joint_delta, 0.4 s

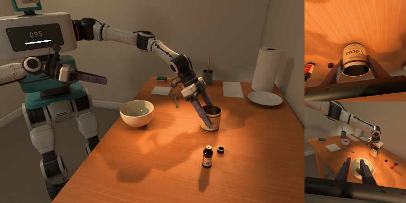R joints 72 21 -86 117 -134 31 22, 375 199 207, 18 91 -38, 98 -14 12, 34. L joints 69 53 -74 58 57 -54 42, 665 551 53, 50 28 -82, -50 87 0, 79. Torso joints 302. Camera 1158 26 508, -78 40 -47, 48 88 -5

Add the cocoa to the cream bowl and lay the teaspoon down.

R500500500500501499499500 L497491501481499513494530
